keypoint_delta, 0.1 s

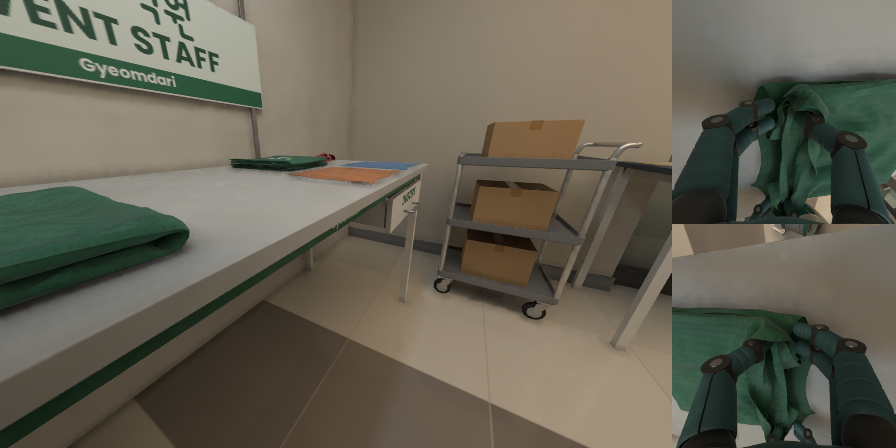R -324 59 -45, 12 97 20, -49 23 -84, 21, tips 0 -20 146, 12 18 147, -12 18 147. L -494 57 57, 11 97 21, 50 -24 83, 20, tips 0 19 146, 12 -18 147, -12 -18 147. Base. Head -34 20. Camera 899, 0 34 94, 100 0 0

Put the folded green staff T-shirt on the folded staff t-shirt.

R499499497500501502491502487t500497500i500504500m500504500 L498499497502501503491503485t500505500i500495500m500495500 E500500
